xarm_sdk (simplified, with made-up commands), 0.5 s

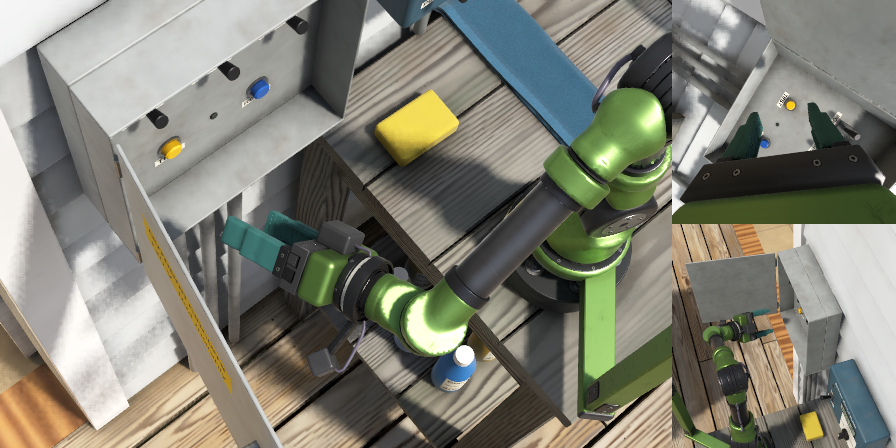R 396 125 1164, 82 -46 -34, 54 43 72, 65. Camera 369 528 2262, -5 -36 -93, -99 -10 9
arm.set_servo_cartesian([395.8, 124.8, 1163.9, 115.4, 37.2, 76.4])
arm.set_gripper_position(585)

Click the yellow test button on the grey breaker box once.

arm.set_servo_cartesian([380.4, 134.3, 1168.6, 115.4, 37.1, 76.3])
arm.set_gripper_position(848)
